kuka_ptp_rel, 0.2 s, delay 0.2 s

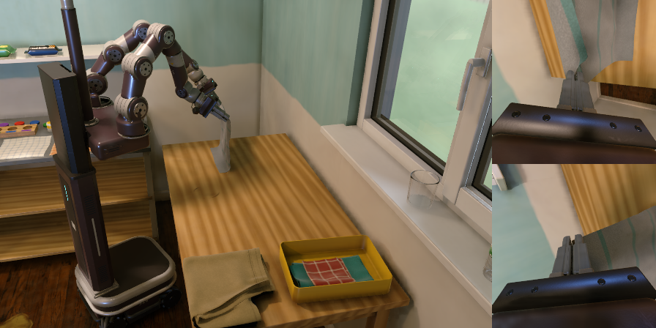R joints -14 18 23 122 69 -49 -109, 476 -250 290, 59 -58 -56, -42 37 -83, 6. L joints -19 39 7 93 58 14 7, 581 -36 267, 45 -36 -81, -53 62 -57, 3. Torso joints 747. Base. Camera -583 -1749 1074, 54 69 -49, 79 -61 1

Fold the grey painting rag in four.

R: PTP_REL {A1 0.51, A2 0.84, A3 0.25, A4 -0.79, A5 -0.78, A6 0.00, A7 0.45}
R: GRIP(6.6)
L: PTP_REL {A1 -0.09, A2 0.50, A3 0.63, A4 -1.06, A5 1.08, A6 -0.22, A7 -1.14}
L: GRIP(4.4)
